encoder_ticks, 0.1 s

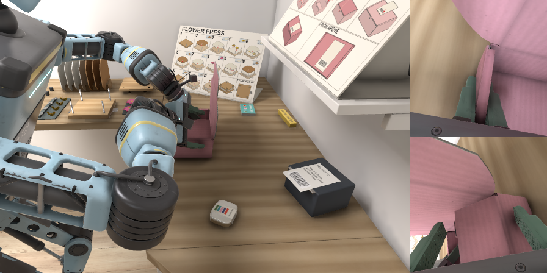R joints 102 21 -90 115 17 -70 135, 541 48 95, 76 41 -50, -14 -66 -74, 91. L joints 103 56 -90 115 41 -58 62, 577 239 23, 63 -12 -77, -18 -98 0, 9. Torso joints 383. Base. Camera 401 -663 517, 18 83 -53, 98 -21 2
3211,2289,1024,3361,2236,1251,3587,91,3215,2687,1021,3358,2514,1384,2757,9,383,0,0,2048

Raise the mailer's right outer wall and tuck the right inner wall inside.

3211,2287,1023,3355,2235,1255,3584,91,3197,2689,1017,3358,2469,1406,2772,0,382,0,0,2048
